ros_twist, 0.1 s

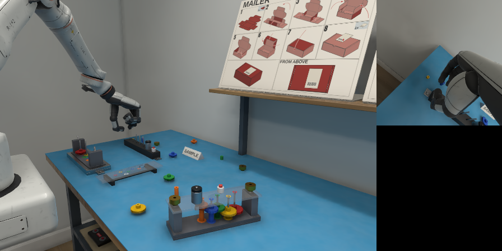R 616 497 60, 6 0 -100, 99 14 6, 8, tips 25 45 154, 25 87 157, 9 62 105, -14 57 94, -30 56 85. Base. Camera 93 -605 361, 61 76 -23, 78 -62 -1

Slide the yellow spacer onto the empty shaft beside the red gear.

twist: {linear: {x: 0.131, y: 0.064, z: -0.112}, angular: {x: 0.02, y: 0.01, z: -0.36}}
gripper: {position: 0.008}
thumb: {thumb_x: 0.000, thumb_y: 0.000, thumb_z: 0.000}
index: {index_x: 0.000, index_y: 0.000, index_z: 0.000}
middle: {middle_x: 0.000, middle_y: 0.000, middle_z: 0.000}
ring: {ring_x: 0.000, ring_y: 0.000, ring_z: 0.000}
little: {little_x: 0.000, little_y: 0.000, little_z: 0.000}
cmd_vel: {linear: {x: 0.000, y: 0.000}, angular: {z: 0.00}}
